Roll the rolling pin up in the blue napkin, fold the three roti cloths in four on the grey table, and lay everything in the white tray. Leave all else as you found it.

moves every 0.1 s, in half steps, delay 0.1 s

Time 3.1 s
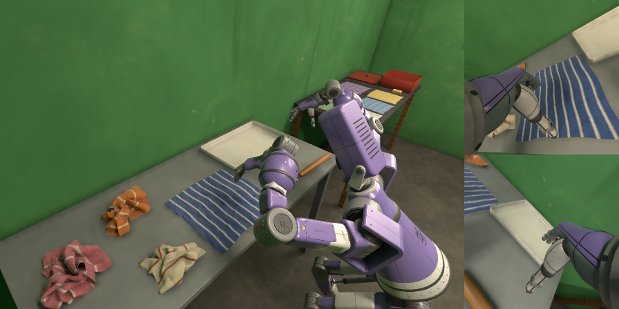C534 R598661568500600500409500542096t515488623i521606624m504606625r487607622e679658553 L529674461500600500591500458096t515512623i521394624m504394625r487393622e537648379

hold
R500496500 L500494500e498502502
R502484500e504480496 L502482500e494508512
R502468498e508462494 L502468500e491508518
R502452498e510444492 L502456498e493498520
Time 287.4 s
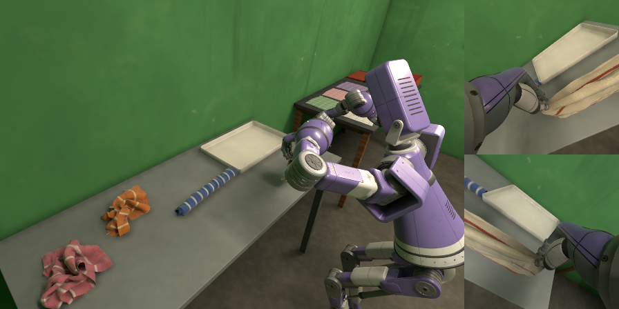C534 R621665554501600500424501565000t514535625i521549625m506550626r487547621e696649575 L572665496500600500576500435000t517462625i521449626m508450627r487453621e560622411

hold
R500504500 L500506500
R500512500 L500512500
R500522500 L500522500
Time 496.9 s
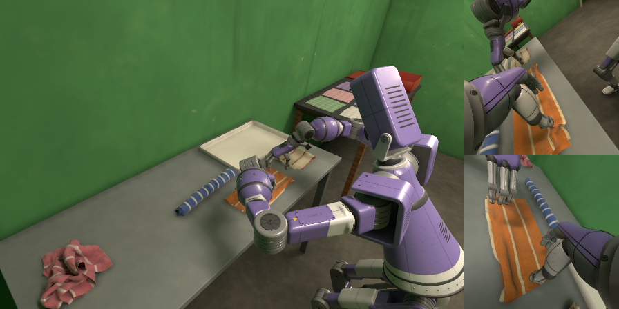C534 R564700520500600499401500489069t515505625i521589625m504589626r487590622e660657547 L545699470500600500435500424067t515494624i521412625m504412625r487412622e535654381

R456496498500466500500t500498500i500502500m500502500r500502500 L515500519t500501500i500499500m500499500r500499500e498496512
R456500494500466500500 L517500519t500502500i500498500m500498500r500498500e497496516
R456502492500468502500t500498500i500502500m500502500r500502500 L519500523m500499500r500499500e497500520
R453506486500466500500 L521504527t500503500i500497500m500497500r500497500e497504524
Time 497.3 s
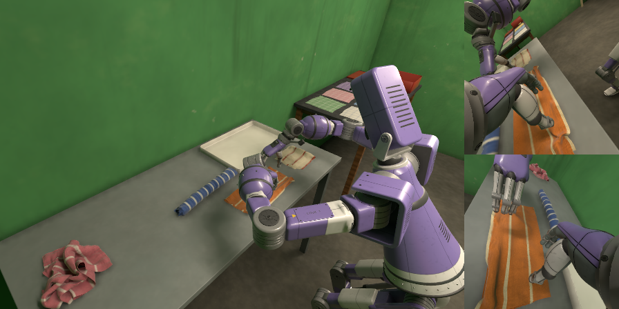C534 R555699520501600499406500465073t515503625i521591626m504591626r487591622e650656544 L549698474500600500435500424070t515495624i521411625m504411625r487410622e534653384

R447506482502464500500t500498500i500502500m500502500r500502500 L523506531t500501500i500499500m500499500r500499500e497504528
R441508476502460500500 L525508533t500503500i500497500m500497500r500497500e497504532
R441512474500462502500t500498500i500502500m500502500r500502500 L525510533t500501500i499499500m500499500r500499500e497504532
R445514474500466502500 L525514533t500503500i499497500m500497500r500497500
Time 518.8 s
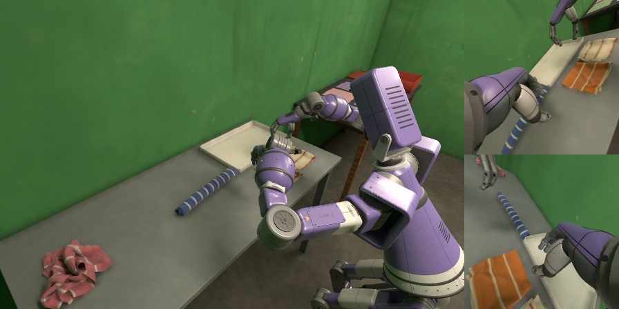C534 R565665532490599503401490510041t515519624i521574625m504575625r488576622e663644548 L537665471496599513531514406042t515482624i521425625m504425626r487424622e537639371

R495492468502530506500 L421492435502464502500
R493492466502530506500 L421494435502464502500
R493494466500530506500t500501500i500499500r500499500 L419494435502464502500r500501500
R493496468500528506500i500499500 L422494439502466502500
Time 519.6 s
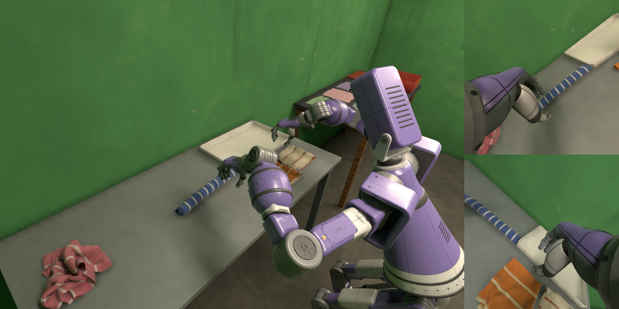C534 R563662521484598508413483546040t515520624i521574625m504575625r488575622e653640546 L508662447489599512568517429041t515481624i521425625m504426625r487425622e546641354

Le502500500
R500500500 L500500500
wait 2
B500501500
B501503500
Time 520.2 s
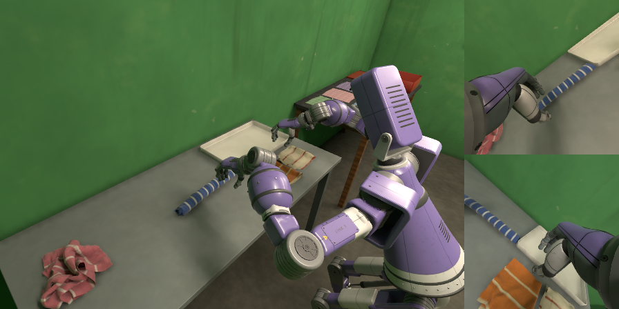C534 R563663520485598508413483547040t515520624i521575625m504575625r488575622e653640546 L507663446488599512569517430041t515481624i521425625m504426625r487425622e547641353

B502506500
B502509500
B502511500
B503513500
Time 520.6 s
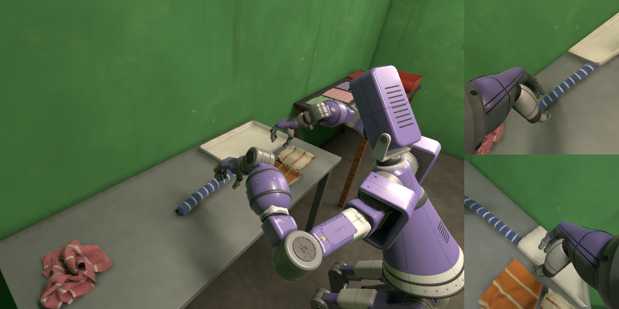C534 R561663519485598508413483546040t515520624i521575625m504575625r488575622e651640545 L505663445488599512569517430041t515481624i521425625m504426625r487425622e545641352

B504515500
R500500500 B504518500
B504520500
B505522501
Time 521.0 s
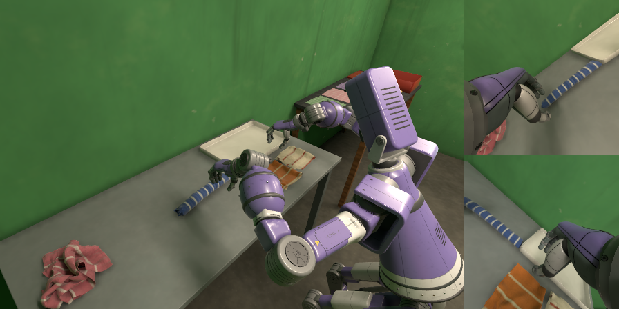C534 R557663516485598508413483546040t515520624i521575625m504575625r488575622e646640541 L501663442488599512569517430041t515481624i521425625m504426625r487425622e540641348

B506524501
B506526500
B507528500
B507529500
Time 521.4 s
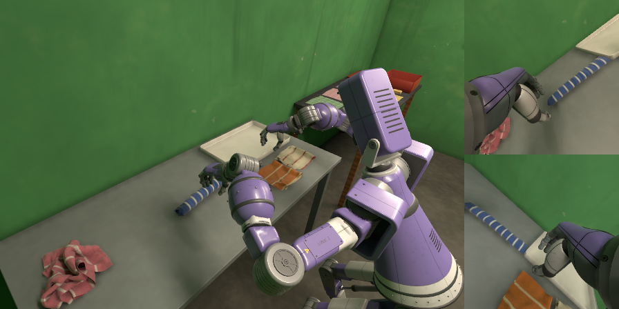C534 R548663509484598508413483546040t515520624i521575625m504575625r488575622e638640535 L492662435488599512569517430041t515481624i521425625m504426625r487425622e532641342

B508532501
B508533500
B508535500
B508536500
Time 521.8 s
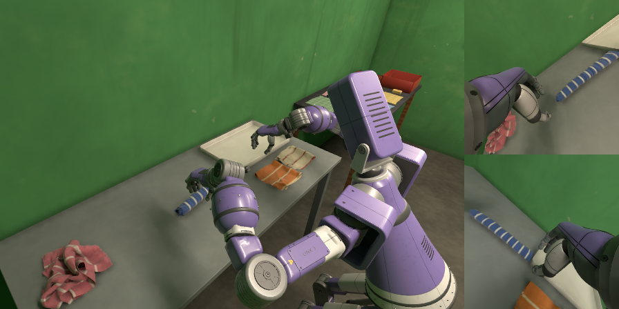C534 R537663501485598508413483546040t515520624i521575625m504575625r488575622e627640528 L481663428488599512569517430041t515481624i521425625m504426625r487425622e522641334

B508537501
B509539501
B510540500
B510540500
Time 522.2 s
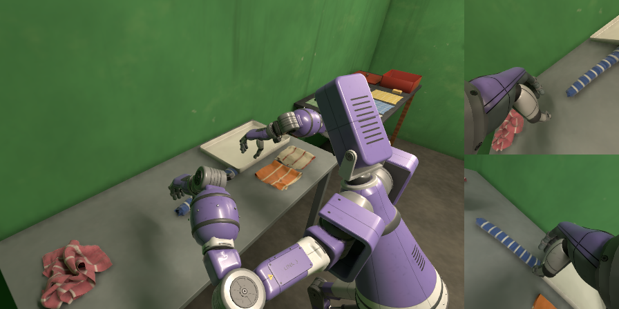C534 R527662493484598508413483546040t515520624i521575625m504575625r488575622e614640518 L471662419488599512569517430041t515481624i521425625m504426625r487425622e509641325

B510541501
B509542501
B510543500
B510542500
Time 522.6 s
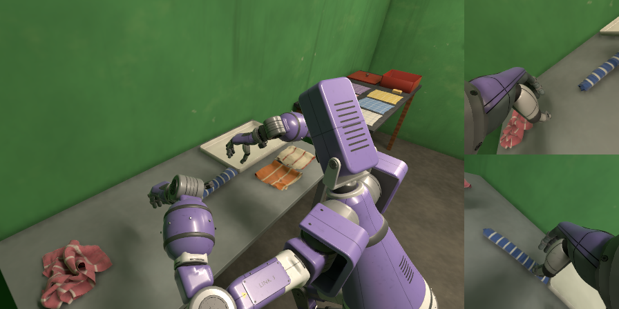C534 R511663482484598508413483546040t515520624i521575625m504575625r488575622e600640508 L455662408488599512569517430041t515481624i521425625m504426625r487425622e495641314

B510542501
B510543501
B510543500
B510543500
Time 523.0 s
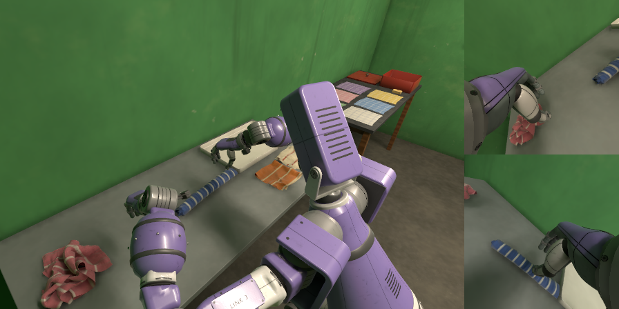C534 R496663471484598508413483546040t515520624i521575625m504575625r488575622e585640498 L440663397488599512569517430041t515481624i521425625m504426625r487425622e481641304

B510542500
B510542501
B510542501
B509540501
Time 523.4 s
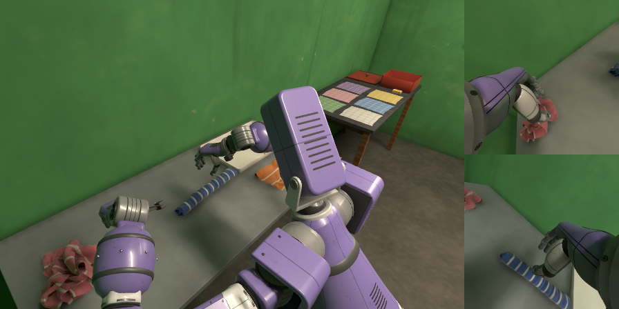C534 R481663460484598508413483546040t515520624i521575625m504575625r488575622e570640487 L426662386488599512569517430041t515481624i521425625m504426625r487425622e466641293

B509540500
B509538500
B509537500
B508535500
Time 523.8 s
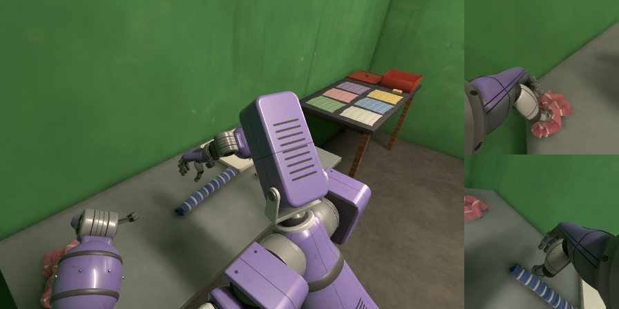C534 R468662450484598508413483546040t515520624i521575625m504575625r488575622e557640477 L412662376488599512570517430041t515481624i521425625m504426625r487425622e453641283

B508535500
B508533501
B508532501
B507529500
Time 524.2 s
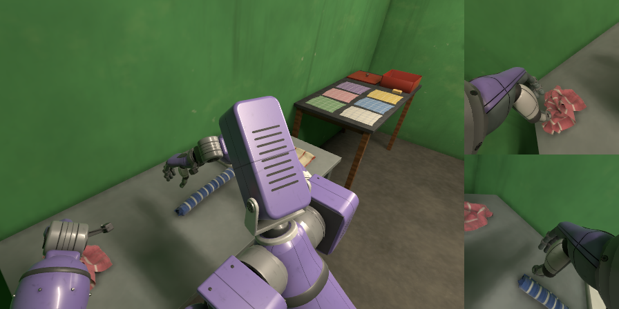C534 R456662441484598508413483546040t515520624i521575625m504575625r488575622e545640468 L400662367488599512570517430041t515481624i521425625m504426625r487425622e441641274

B506528500
B506525500
B505523501
B505522500
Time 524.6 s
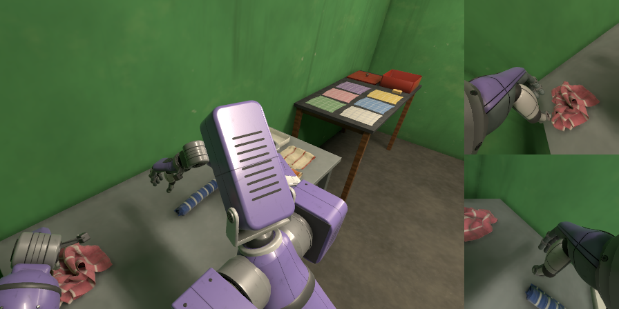C534 R446662434485598508413483546040t515520624i521575625m504575625r488575622e535640461 L391663360488599512570517430041t515481624i521425625m504426625r487425622e432641267

B504520500
B504517500
B504515501
B503513500
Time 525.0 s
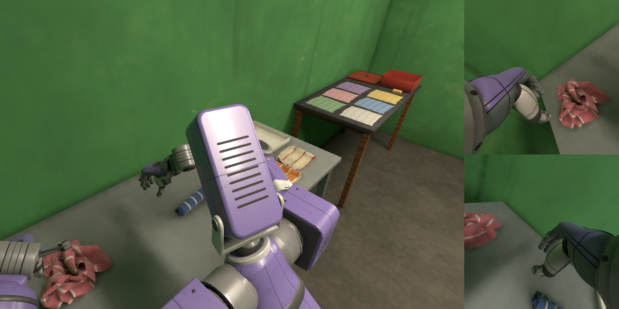C534 R439663429485598508413483545040t515520624i521575625m504575625r488575622e529640456 L384663355488599512570517430041t515481624i521425625m504426625r487425622e425641262

B503511500
B502508500
B501505500
hold
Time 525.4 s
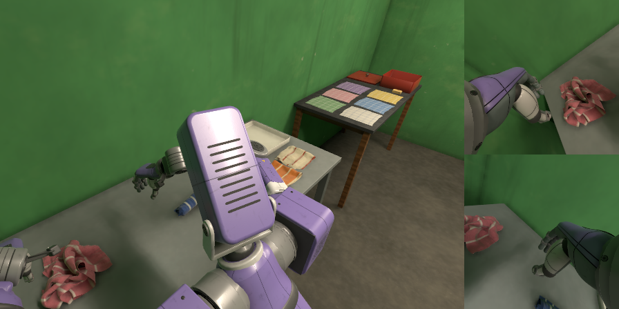C534 R435662426485598508413483545040t515520624i521575625m504575625r488575622e525640453 L380663352488599512570517430041t515481624i521425625m504426625r487425622e421641259

hold
hold
hold
hold
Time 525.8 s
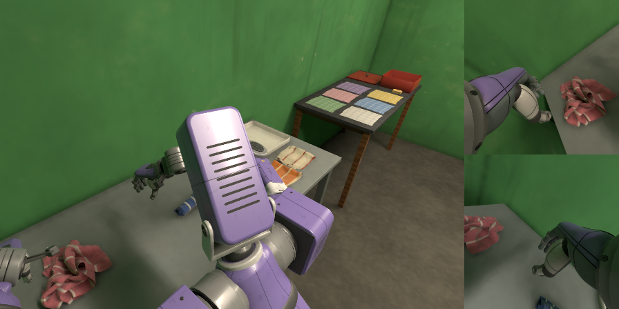C534 R435663426484598508413483545040t515520624i521575625m504575625r488575622e524640453 L380663352488599512570517430041t515481624i521425625m504426625r487425622e421641259

B504500500
B517500500
B533500500
B543500499
B543500499
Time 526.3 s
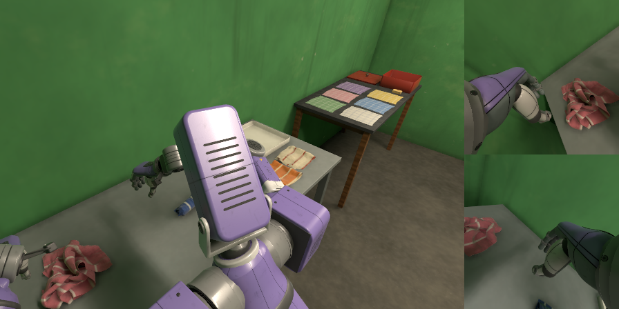C534 R432662429484598508413482545040t515520624i521575625m504574625r488575622e520640457 L376662355487598513570518431041t515481624i521425625m504426625r487425622e416641263

B532500499
B514500500
hold
hold
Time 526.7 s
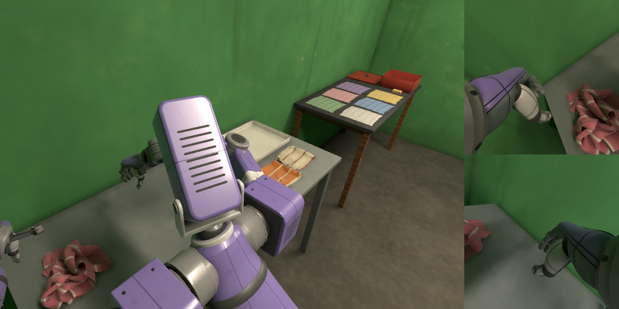C534 R420663440485599508413483546040t515520624i521575625m504575625r488575622e510640466 L364663365488599512570517430041t515481624i521425625m504426625r487425622e406641272

hold
hold
hold
hold
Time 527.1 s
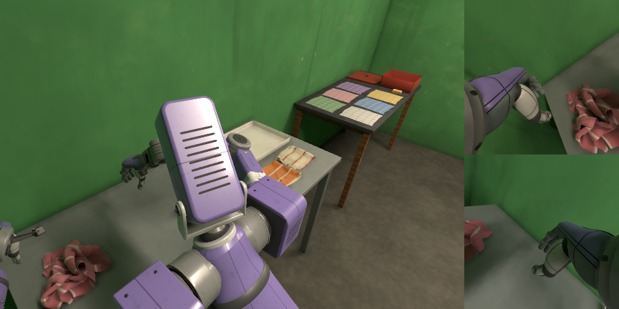C534 R421663438485598508413483546040t515520624i521575625m504575625r488575622e510640465 L366663364488599512570517430041t515481624i521425625m504426625r487425622e406641271

hold
R498502496 L498502502500504500500
R494504492 L496504506500508500500
R491508482500502498500 L492508512498514500500
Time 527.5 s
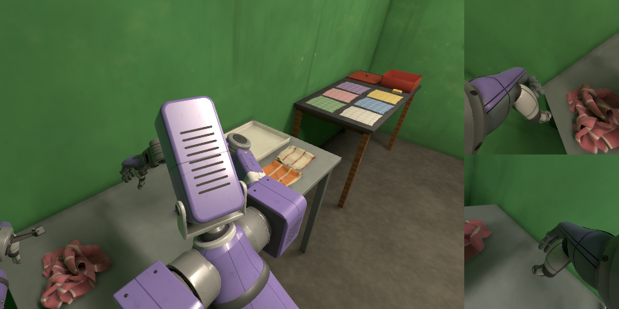C534 R421663438484598508413483546040t515520624i521575625m504575625r488575622e510640465 L366663364488598512569517430041t515481624i521425625m504426625r487425622e406641271

R489510476500504498500t500501500 L489510516498520500500
R487514471498504498500t500501500i500499500 L487514520496526500500t500499500i500501500
R485516467498504498500t501500500 L487516522496528500500
R483518467498506498500t500499500 L487518524496530500500
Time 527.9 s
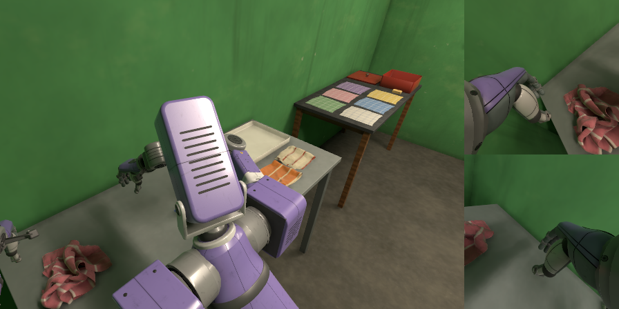C534 R419665434486599508413484547039t515520624i521574625m504575625r488575622e505640464 L364665367490599512559516421040t515481624i521425625m504426625r487425622e405641273

R483518465t500501500 L487518524498530500500m500501500
R483520467498504498500t499500500m500499500 L489518524498530500500
R485520467498504496500 L489520524498530502500
R485520469498506496500 L491520524496528502500
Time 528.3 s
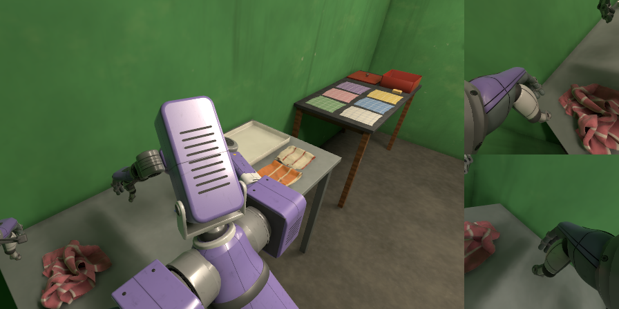C534 R416668427487599507415485550039t515520624i521574625m504574625r488575622e498642461 L361668372492599512541514410039t515480624i521426625m504427625r487425622e402642278

R483522469 L489522524496528502500
R485522471498504498500e471502483 L491522524498528502500m500499500
R485522471498504498500r500499500e473498483 L491522524498530502500r500501500
R485522471498504498500e471504481 L491524524496530502500
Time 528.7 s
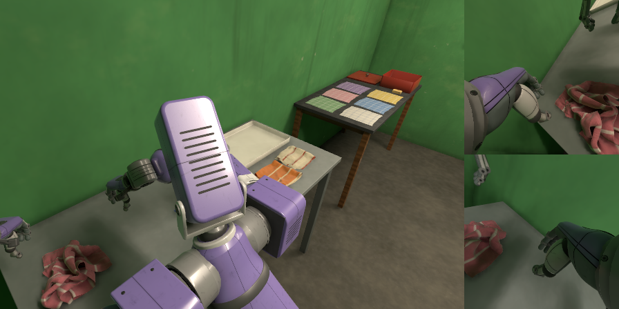C534 R413673420490599506416488553038t515520624i521574625m504574625r488575622e491643457 L359673377494599511521512403039t515480624i521426625m504427625r487425622e399644284

R485524471498504498500 L491524524496530504500
R485524471498504498500 L493526524498530504500m500501500
R483524471498504498500 L493524524498530504500
R483526471498504496500 L495524526498530504500
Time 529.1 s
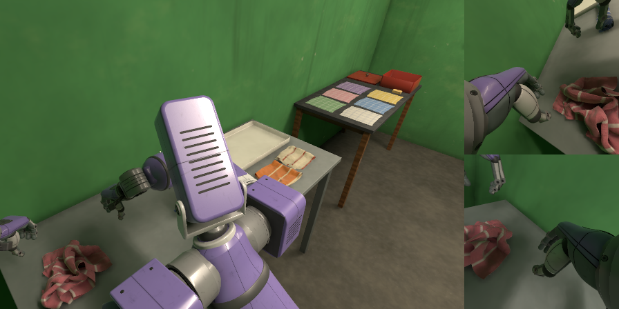C534 R410677415492600505418490556038t515520624i521574625m504574625r488574622e486644453 L357678382494599510500510400039t515480624i521426625m504426625r488426622e396646292

R483528473498504496500 L495526528496530504500
R483528471498504498500 L495528528496534504500e488502554
R483530469496506498500 L495530530498536506500
R483532469496506496500 L497530530498538508500
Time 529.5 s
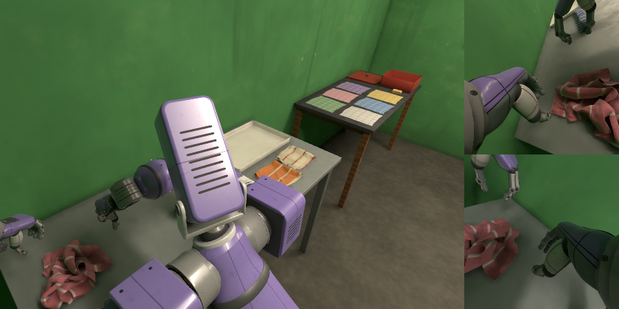C534 R407683409494600504419493559038t515520624i521574625m504574625r488574622e480647448 L356683387494599509477507403039t515480624i521426625m504427625r488426622e393648301

R481532471496506496500 L497532532498538506500
R483532473498504496500e475508473 L497534532496536506500
R483534471498504496500 L499536532496536506500
R485534475498504498500 L499534528498532506500
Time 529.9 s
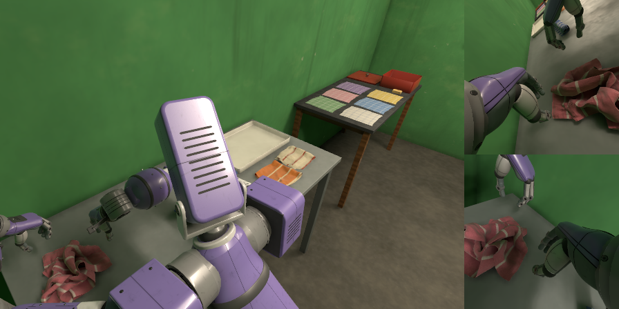C534 R403690403498600502422497562038t515520624i521574625m504574625r488574622e474650442 L355690393492599509452504412039t515480624i521426625m504427625r488426622e392650314

R487536477496504498500 L499534524498528506500
R489534484 L499534520498520504500
R491536486498502498500 L501536518498514504500
R492534492 L500534512500508502500
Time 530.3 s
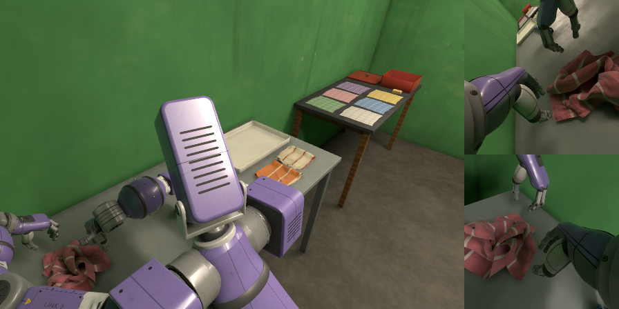C534 R400697398500600500423499564038t515520624i521574625m504574625r488574622e471654438 L355697398490599509436501424039t515480624i521426625m504427625r488426622e393652327

R496534492 L500534510
R496534496 L498534508
R498534498 L500534506
R498534498e500512496 L500534504
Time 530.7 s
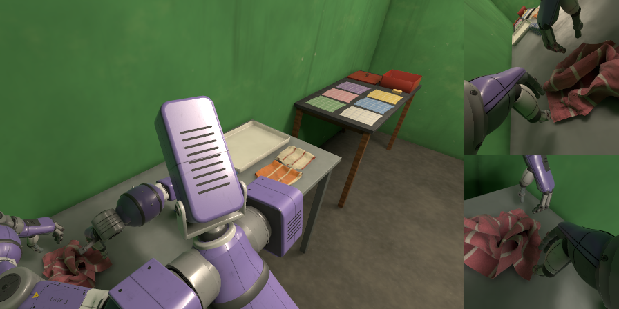C534 R399704396500600500423500564038t515520624i521574625m504574625r488574622e470658436 L355704401490599510433500426039t515480624i521426625m504427625r488426622e394654331

R498530498 L500530504
R498520498 L498522502
R500514500 L500514500
hold
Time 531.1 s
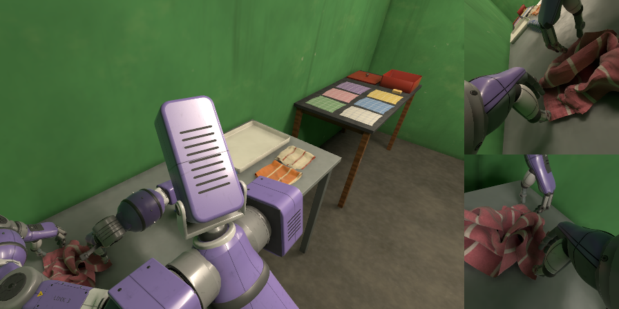C534 R399710396500600500423500564038t515520624i521574625m504574625r488574622e470660435 L355710401490599509433500426039t515480624i521426625m504427625r488426622e395657333

L500502500
hold
L500500500
R500502500
R500504500 L500502500
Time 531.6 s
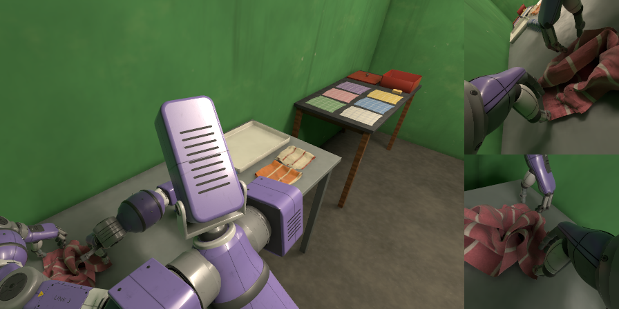C534 R399711396500600500423500564038t515520624i521574625m504574625r488574622e470661435 L355711401490599509433500426039t515480624i521426625m504427625r488426622e395658333

R502508502 L502506502
R500510504 L504510504
R500512504 L504512504
R500510504 L504512504
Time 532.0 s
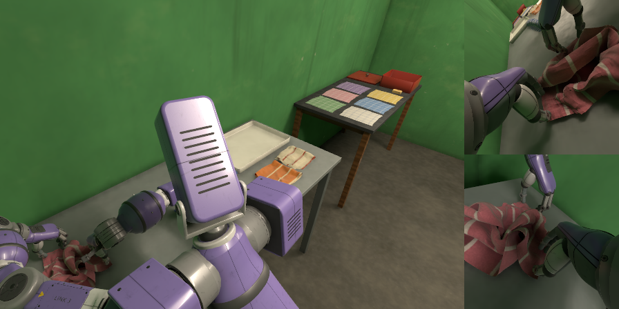C534 R399712396500600500423500564038t515520624i521574625m504574625r488574622e471661435 L355712402490599509433500426039t515480624i521426625m504427625r488426622e395658333

R502508502 L504510502
R500506502 L502506502
hold
R500500500
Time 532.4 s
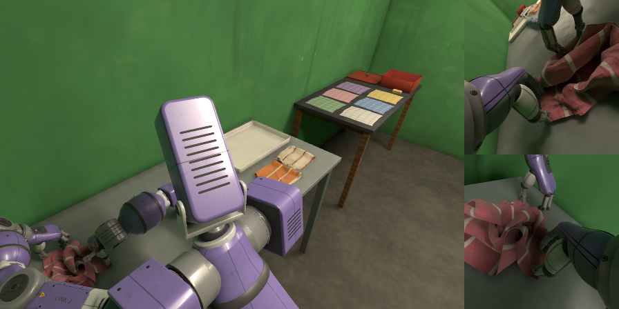C534 R399714397500600500423500564038t515520624i521574625m504574625r488574622e471662435 L356714402490599509433500426039t515480624i521426625m504427625r488426622e395659334

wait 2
R500502500 L500502500
R500506500 L500506500
R500508500 L500508500
R500508500 L498508500
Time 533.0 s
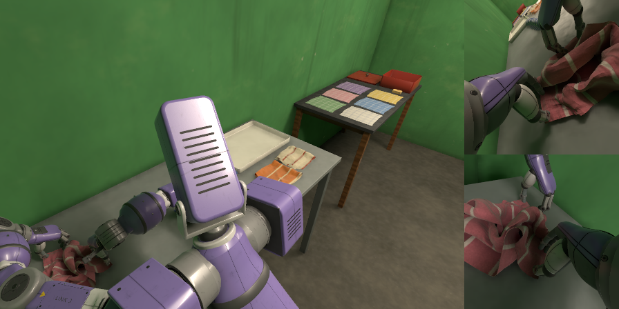C534 R399714397500600500423500564038t515520624i521574625m504574625r488574622e471663435 L356714402490599510433500426039t515480624i521426625m504427625r488426622e395659334

R500510500t501500500 L498510500
R500508500
hold
Lt500499500
Ri500499500
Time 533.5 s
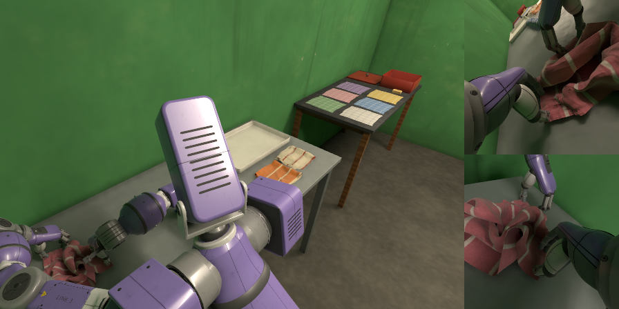C534 R399714397500600500423500564038t515520624i521573625m504573625r488574622e471663435 L356714403490599510433501426038t515480624i521427625m504427625r488426622e395659335

hold
Rm500500501
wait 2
R500508500498500498500
L498510500500500500500
R498508500498500498500t501500501 Lt500499500
L498508500
R500508500i500501500 Li500500501
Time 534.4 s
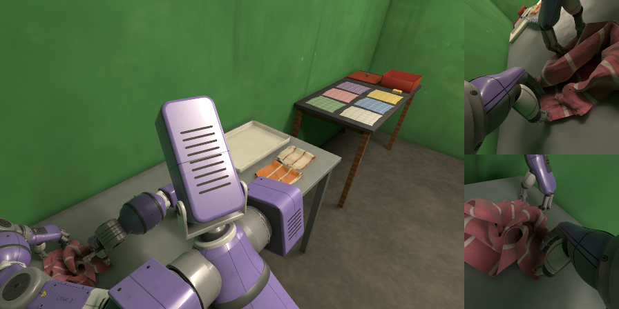C534 R399714397500600500423501564038t515520625i521573625m504573625r488574622e471663435 L356714403490599511433501426038t515480624i521427625m504427625r488426622e395660335

hold
R500508500t501500500 Lt500499500
hold
Li500499500
L498510498502500498500t500501500
R500508500498500498500t501500499 L498510498504500496500i500498500
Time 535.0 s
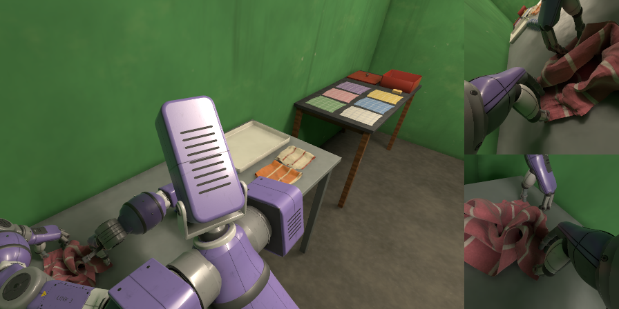C534 R399714397501600499423501564038t515520625i521574625m504573625r488574622e471663435 L356714403491599511433502426037t515479624i521427626m504427625r488426622e395660335

hold
L498510500i500500499
Rt499500500 Li500501500
hold
Rm499501500
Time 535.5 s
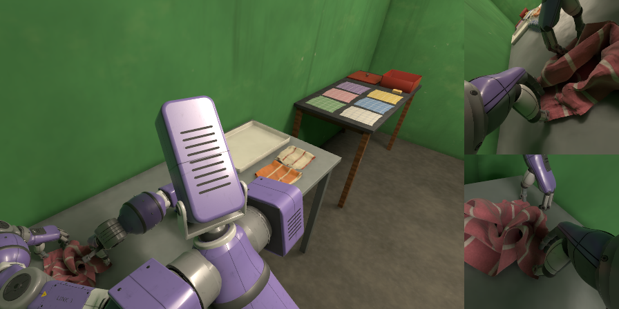C534 R399714397501600499423501564038t515520624i521574625m504573625r488574622e471663435 L356714403492599512433504426037t515479624i521427625m504427625r488426622e395660335

hold
Lt500502501
Ri500499500m500501501
hold
L498510500498500500500
R500508500t500503500i500497500m500497500r500496500 L498508500t500497500i500505500m500504500r500504500
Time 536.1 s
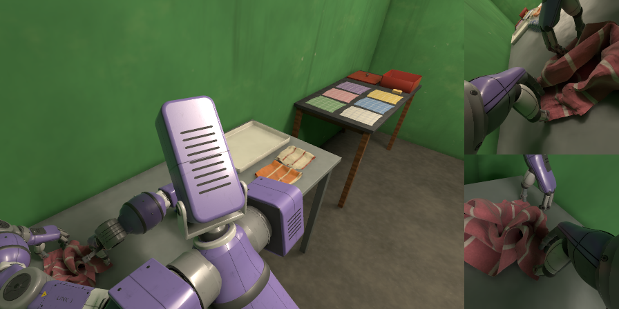C534 R399714397501600499423501564038t515520624i521573625m504573625r488574622e471663435 L356714403492599512433504426037t515479624i521427626m504427625r488426622e395660335

Rt500504500i500496500m500495500r500495500 L500508500t500496500i500506500m500505500r500505500
R500510500t500504500i500496500r500495500 Lt500495500i500507500m500505500r500505500
Rt500504500i500496500m500496500r500495500 Li500507500m500505500r500505500
R502508500t500504500i500496500m500496500r500495500 Lt500495500i500507500m500505500r500505500
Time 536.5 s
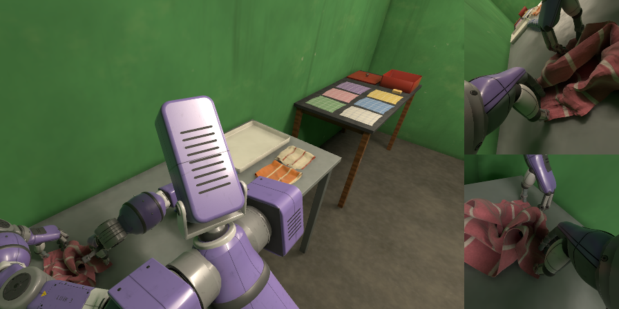C534 R399714397501600499423501564032t515523624i521571625m504570625r488570622e471663435 L356714402491599511433503426032t515478625i521431626m504431625r488430622e395660335

Ri500496500m500496500r500495500 Lt500495500i500507500m500505500r500505500
Rt500504500i500496500m500496500r500495500 L498510500t500494500i500508499m500505500r500505500
Rt500504500i500496500m500496500r500495500 L498510498t501494500i500509499m500505500r500505500
Rt500504500i500496500m500496500r500495500 Lt500495500i500508499m500505500r500506500
